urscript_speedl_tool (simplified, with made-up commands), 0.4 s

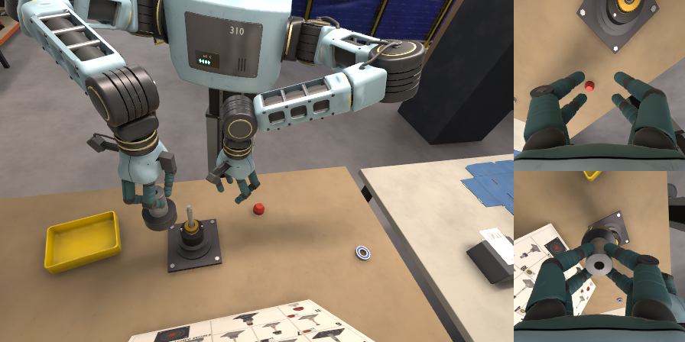R -153 421 309, 1 100 1, 21 -1 98, 11, tips 19 -14 129, 19 14 129, -19 13 129, -19 -14 129. L -1 518 415, 0 100 1, -82 0 58, 39, tips 19 27 131, 19 -27 131, -19 -27 131, -19 27 131. Base. Camera 1544, 8 73 68, 99 -11 0

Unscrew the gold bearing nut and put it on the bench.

right: speedl(in_tool([0.103, -0.106, 0.175, 0.00, 0.00, 0.00]), a=5)
right: rq_move(255)
right: set_thumb([0.000, 0.000, 0.000])
right: set_index([0.000, 0.000, 0.000])
right: set_middle([0.000, 0.000, 0.000])
right: set_ring([0.000, 0.000, 0.000])
left: speedl(in_tool([0.121, 0.023, -0.091, -0.01, -0.01, 1.88]), a=5)
left: rq_move(166)
left: set_thumb([0.000, 0.000, 0.000])
left: set_index([0.000, 0.000, 0.000])
left: set_middle([0.000, 0.000, 0.000])
left: set_ring([0.000, 0.000, 0.000])
set_base([0.000, 0.000, 0.000])
